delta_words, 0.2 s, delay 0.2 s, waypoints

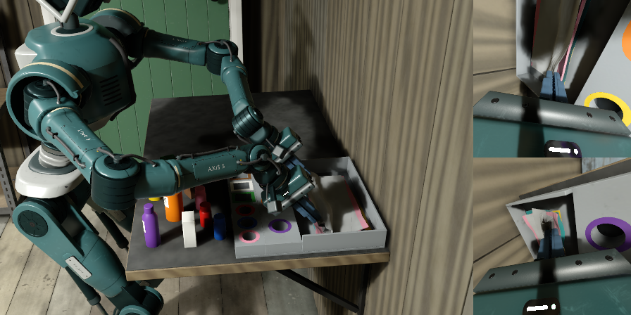R 152 734 1003, 65 76 5, -76 65 -4, 2. L 150 737 1192, 68 74 5, -73 68 -5, 2. Base. Camera 1608, -2 50 87, 100 3 0

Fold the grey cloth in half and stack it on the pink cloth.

R right 5 up 9 tipaway 0 close 2 L right 2 up 11 away 1 tipright 1 close 2 B500500500
